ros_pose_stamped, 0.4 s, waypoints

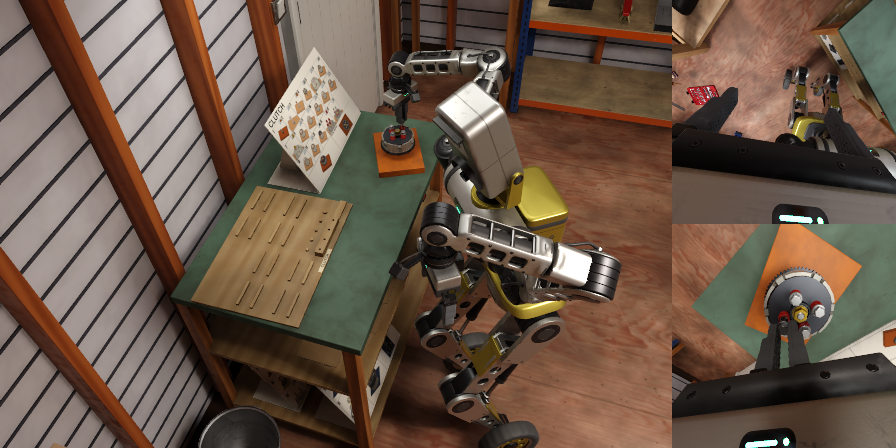R 77 -611 149, -1 1 -100, 87 49 0, 11. L 283 287 466, 0 0 -100, 0 -100 0, 110. Base. Camera 550 981 1527, -9 -66 -75, -97 24 -10
right_pose: {position: {x: 0.0774, y: -0.6112, z: 0.1487}, orientation: {x: -0.507, y: -0.862, z: -0.001, w: 0.005}}
right_gripper: {position: 0.0110}
left_pose: {position: {x: 0.2830, y: 0.2871, z: 0.4661}, orientation: {x: -1.000, y: 0.000, z: 0.000, w: 0.000}}
left_gripper: {position: 0.1100}
base: {forward: 0.0000, left: 0.0000, turn_left: 0.000}

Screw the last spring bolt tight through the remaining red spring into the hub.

right_pose: {position: {x: 0.0777, y: -0.6131, z: 0.1393}, orientation: {x: -0.507, y: -0.862, z: -0.001, w: 0.005}}
right_gripper: {position: 0.0068}
left_pose: {position: {x: 0.2830, y: 0.2870, z: 0.4662}, orientation: {x: -1.000, y: 0.000, z: 0.000, w: 0.001}}
